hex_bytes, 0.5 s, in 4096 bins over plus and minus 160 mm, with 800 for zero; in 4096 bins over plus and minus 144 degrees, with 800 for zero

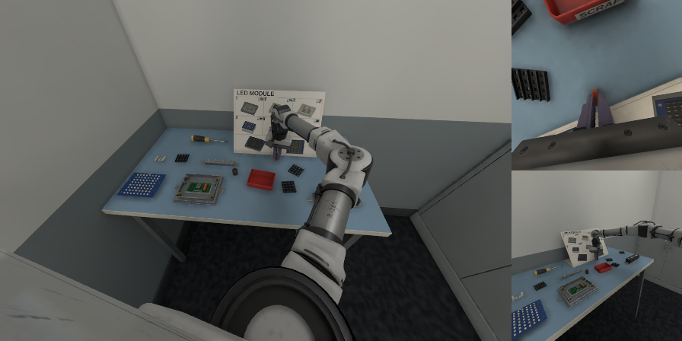R 104 560 627, 1 100 0, -95 1 32, 7. Base. Camera 579, 0 72 69, 100 0 0

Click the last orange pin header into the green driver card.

91791E59B7FD8077E5FFF800800800
